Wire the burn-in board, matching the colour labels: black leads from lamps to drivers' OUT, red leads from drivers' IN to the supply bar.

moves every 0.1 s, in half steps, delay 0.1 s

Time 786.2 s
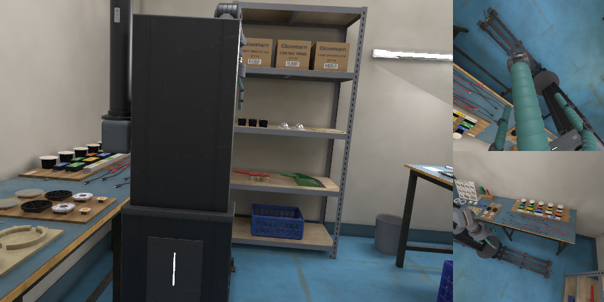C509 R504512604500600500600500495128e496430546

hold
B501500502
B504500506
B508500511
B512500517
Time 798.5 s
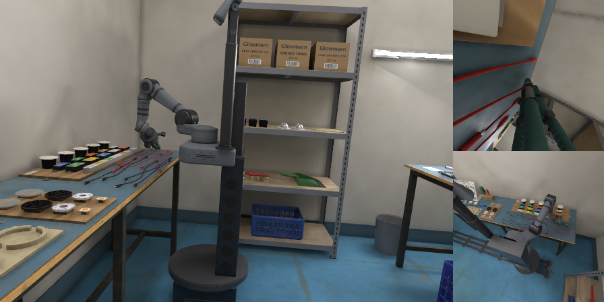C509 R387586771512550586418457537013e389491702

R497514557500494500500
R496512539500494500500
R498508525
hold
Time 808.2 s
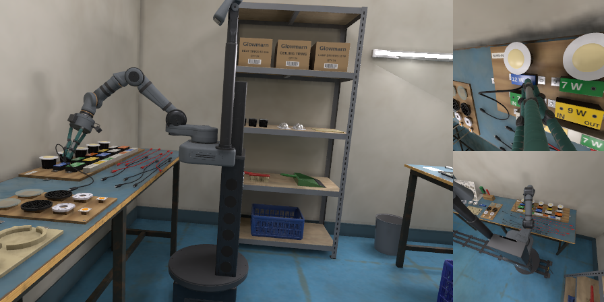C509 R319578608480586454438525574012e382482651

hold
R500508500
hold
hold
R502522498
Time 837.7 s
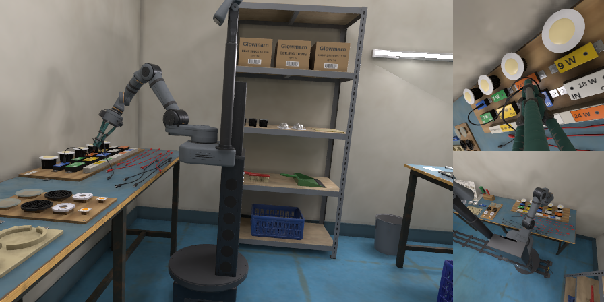C509 R324574676458586471483524596009e396473678

R492510499
R492510499
R498508498
R502510500
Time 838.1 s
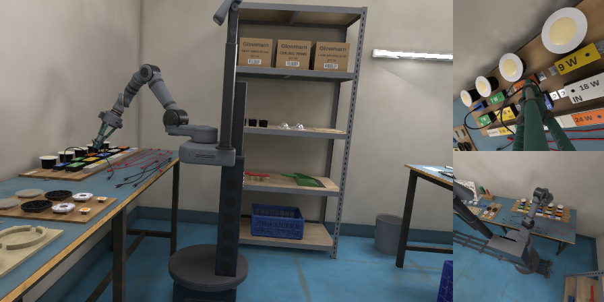C509 R323576676459586471483524596009e394474678

hold
hold
hold
R502520500
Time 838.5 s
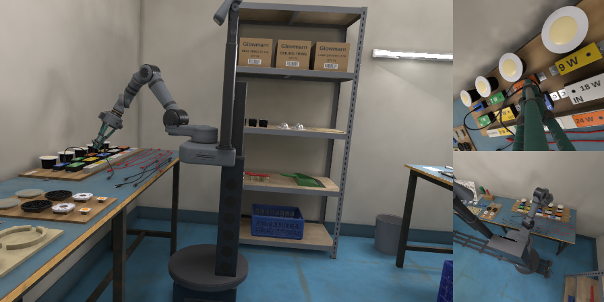C509 R323577676458586471483524596009e394474679

R502532500
R502532500
R500526498
R500512498
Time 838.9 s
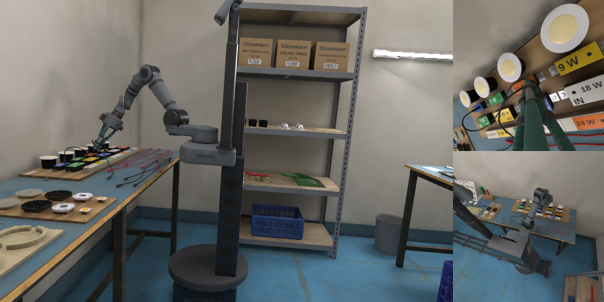C509 R323578676456585471483524596009e393475679

R498500498
R498496498
hold
hold
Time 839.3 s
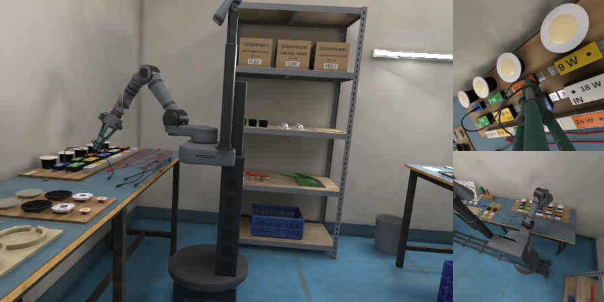C509 R323578676459587472483523596009e394475679

R500496500500500500514
hold
hold
R500502500
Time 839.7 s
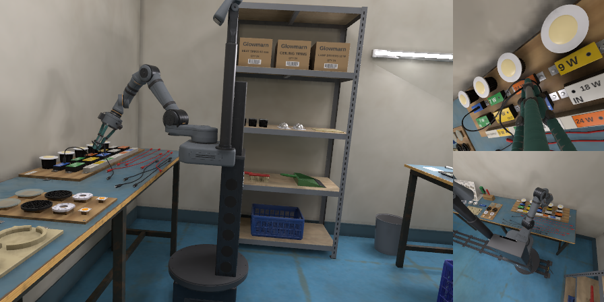C509 R323577676459587472483523596021e394474678

R502498502
R512478502502504498500
R525454504503510495500
R540426495508520489500
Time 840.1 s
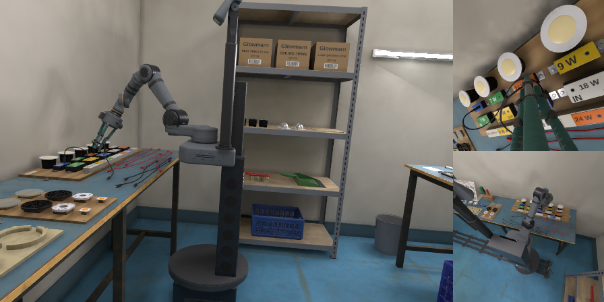C509 R325574677459587473486523596024e398471676

R552412485511530480500
R553420475510538476500
R551438467510542472500
R550458459509544470500
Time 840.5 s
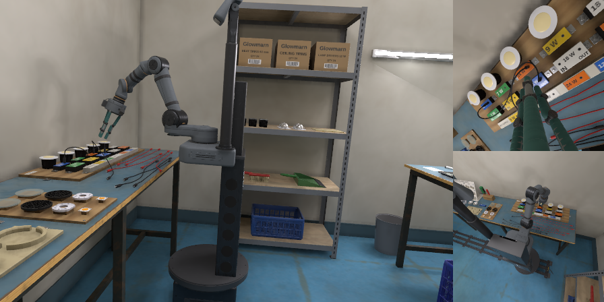C509 R336557673467594488512516598024e411463661

R551470451509544468500
R554482445505544469500
R555490442503544469500
R557494440501544467500
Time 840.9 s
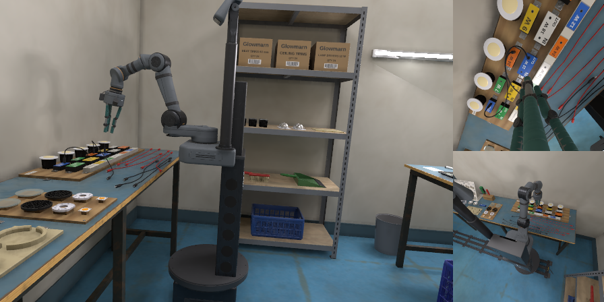C509 R346551663485599500542507591024e413462651

R554498436497542468500
R550504433493542469500
R546508432493542469500
R543512430489542471500
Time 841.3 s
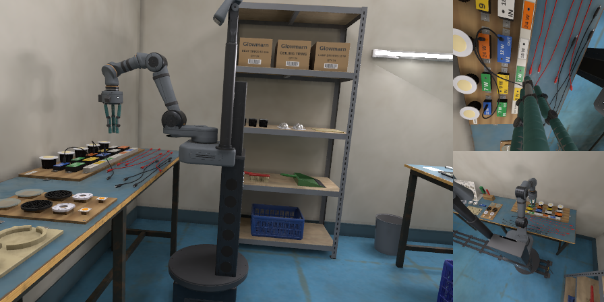C509 R359550648510599498572494569024e408464644

R541516428488542474500
R539516431486542474500
R535518429482542475500
R533520430480542477500
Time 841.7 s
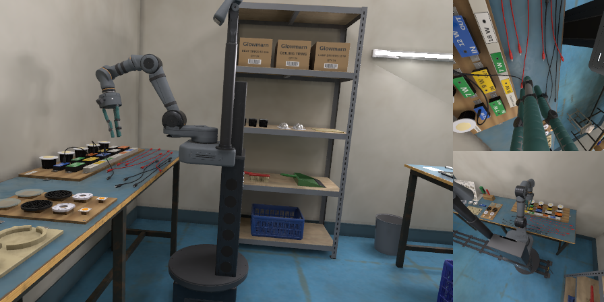C509 R368554632527595483588483544024e403467642

R531520430480542479500
R529520428478542479500
R525522429477542482500
R523524429475542486500
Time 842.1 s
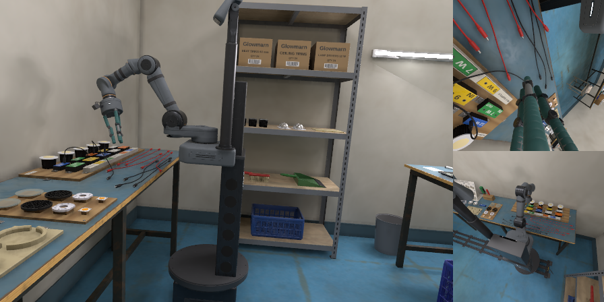C509 R374558616533585458594472518024e402468642

R521524428474542488500
R518524426472542490500
R517526428472542492500
R519528428470542493500
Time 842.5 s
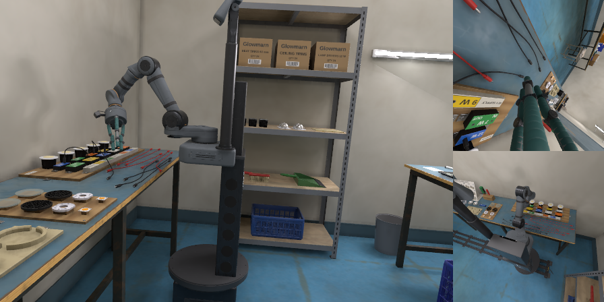C509 R378563602525573436594465496024e402469642

R519526430471540495500
R514524439477534498500e495522493
R512520451482528501500e499526492
R510514464486522502500e499522496
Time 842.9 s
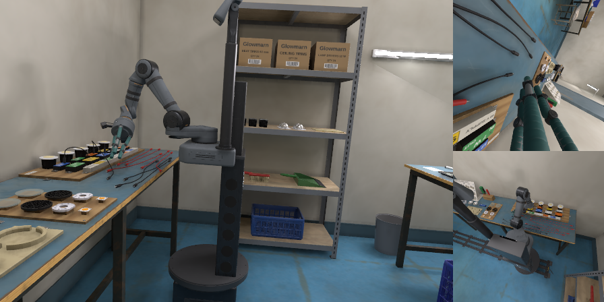C509 R382569587506556418588458477024e400473641

R506510477492514501500e499516496
R502504489496506501500
hold
R500500500
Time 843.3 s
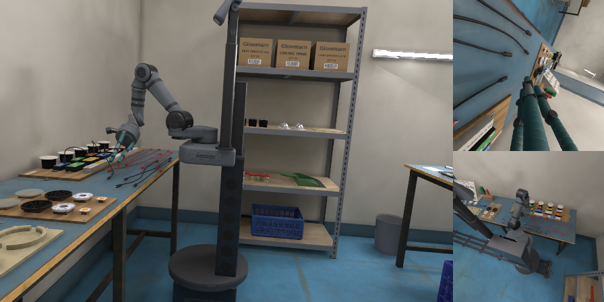C509 R383571581495550413585457470024e399477641

hold
R498504500
R488524504500494500500
R479546506500486500500
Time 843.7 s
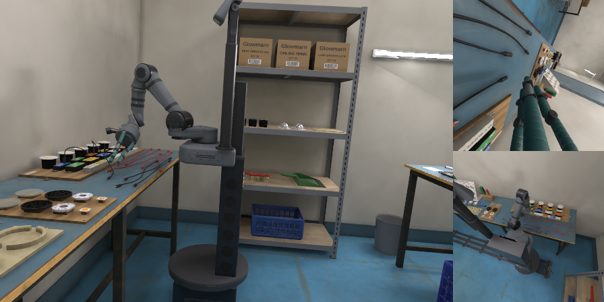C509 R382573581496550413586457472024e397479642

R475558506502484500500e446556505
R479560506502486500500e452560504
R488550504
R492540503502498500500
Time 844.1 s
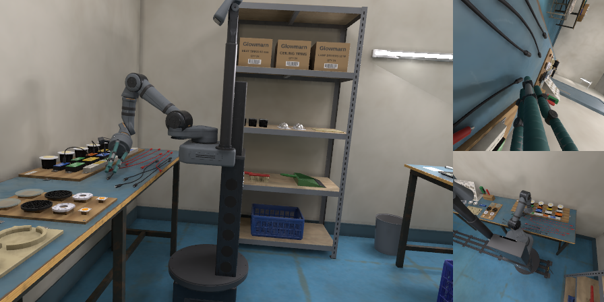C509 R378586582506550413588456481024e386491643

R496526501
R500516500500500502500
R502510500
hold
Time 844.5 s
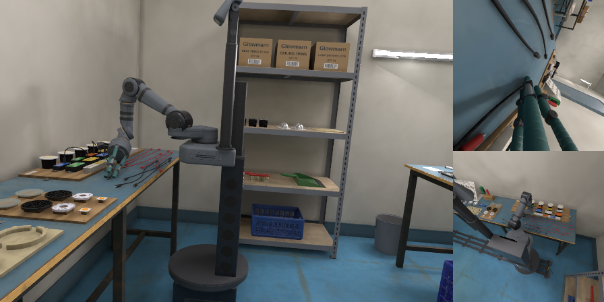C509 R378589583506549413588457481023e384495644

hold
R500510500504500499490
R500510500504500499490
R502510500504500499490
R498506498502500500482
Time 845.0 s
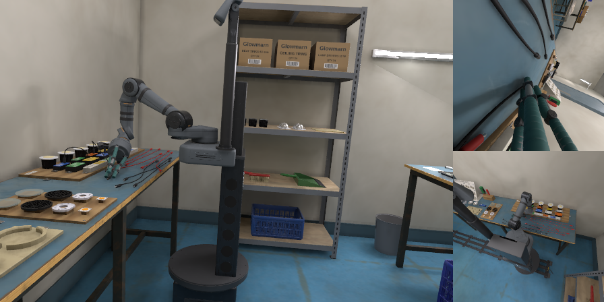C509 R378590583506550413588456481014e384495644

hold
hold
hold
hold
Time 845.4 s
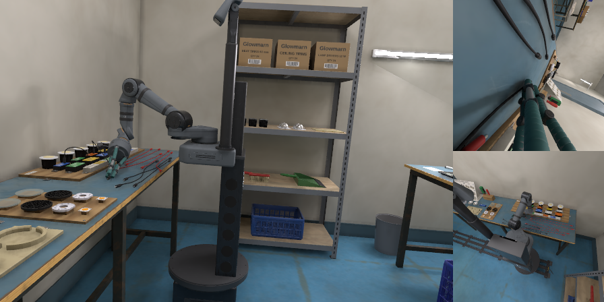C509 R378590583506550414588456481010e383495644

R499492492504498501500
R492474479508496501500
R486450462514492502500
R475428447521488503500
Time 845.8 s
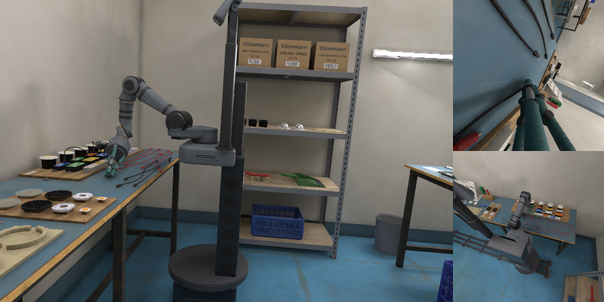C509 R376586580508554416588457481010e388487636

R470424440523488504500
R471438446521488505500
R475454458515492504500
R481468471510494500500
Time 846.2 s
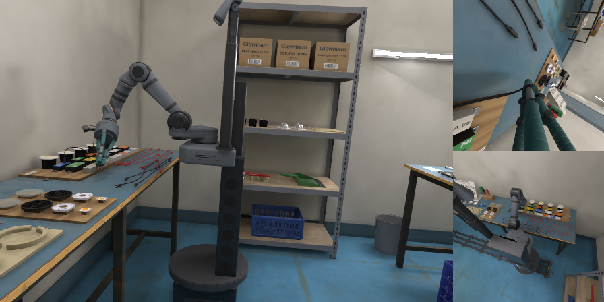C509 R370571568513568428592464483010e399476622

R489482484506496501500
R493492493
hold
hold
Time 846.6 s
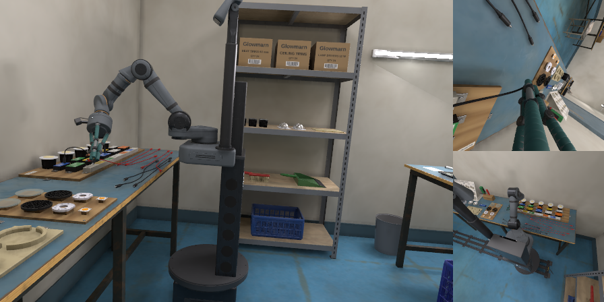C509 R368568565515571431592465483010e400475621

hold
hold
hold
R512510514496504499500
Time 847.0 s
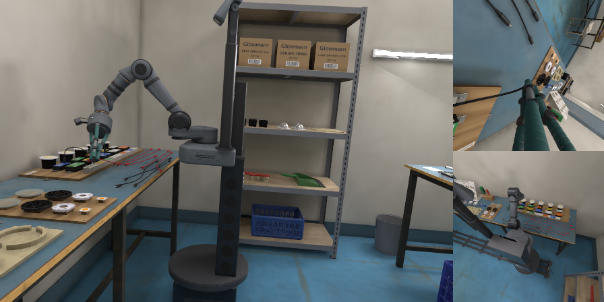C509 R368568565515571431592465483010e400475621

R523522529491508497500
R534534545486512498500
R542544556483514497500
R540552560481516497500
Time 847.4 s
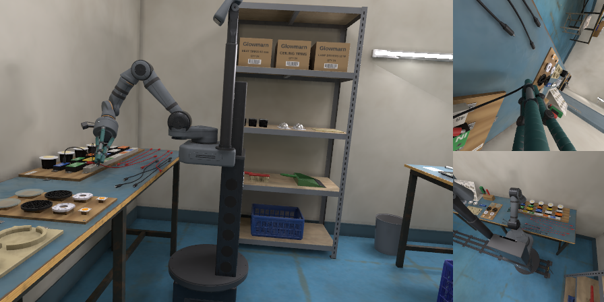C509 R374574572510565424590462480010e397477629

R536554559481514497500
R530552550486512498500
R523544539488510500500e476556563
R515534528492506499500
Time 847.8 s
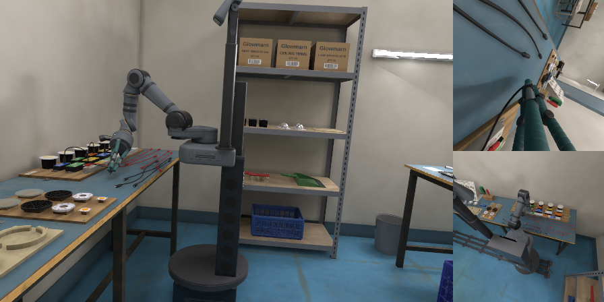C509 R381585584502553415587458475010e389489645

R509524519496504499500
R504512510
R502504502500500500500
hold
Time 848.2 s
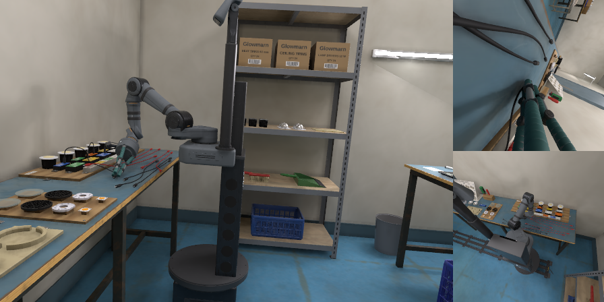C509 R383589587499550413586456474010e387493650

hold
hold
R500498500500500500514
hold
